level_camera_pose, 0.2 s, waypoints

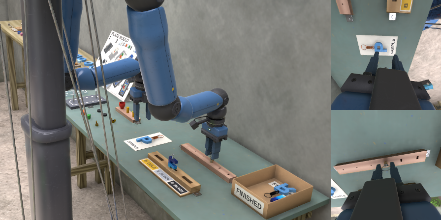R 213 803 1518, 0 100 0, 55 0 -83, 25. L -58 733 1676, 0 100 0, -91 0 -41, 40. Base. Camera 860, 2 38 92, 100 -5 0
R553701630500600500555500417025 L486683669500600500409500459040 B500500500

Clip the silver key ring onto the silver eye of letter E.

R553698630500600500555500417000
